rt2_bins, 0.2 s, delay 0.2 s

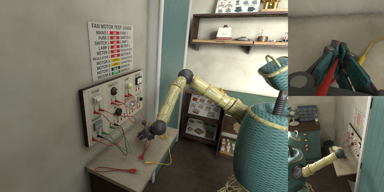R 797 -92 825, 56 -52 -64, -71 -70 -5, 4. Base. Camera 617 921 1500, 15 -93 -34, -99 -17 2

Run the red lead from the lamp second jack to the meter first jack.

0 127 121 133 138 118 128 82 128 128 128
